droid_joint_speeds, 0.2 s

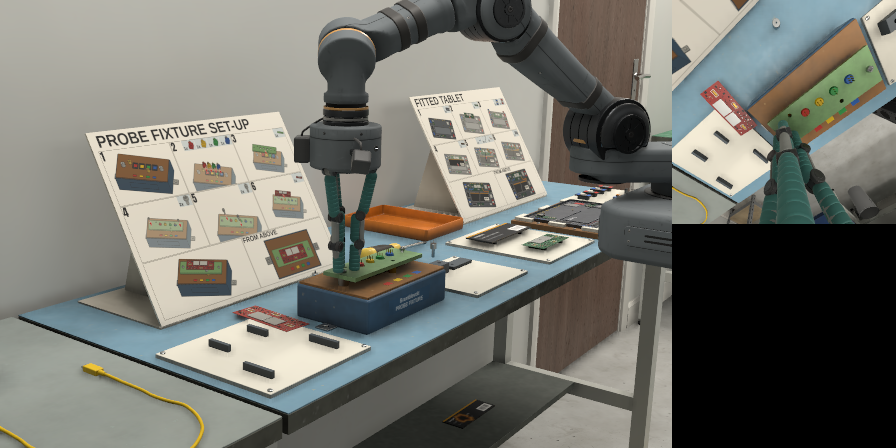R joints -43 -17 44 70 -22 79 35, 397 501 90, 0 0 -100, 6 -100 0, 14. Torso joints 664. Base. Camera -336 1474 429, 59 -77 -23, -79 -61 1

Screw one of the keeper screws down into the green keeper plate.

[0.16, -0.21, 0.03, -0.07, -0.03, 0.05, -2.03, 0.89, 0.000, 0.000, 0.000, 0.00]
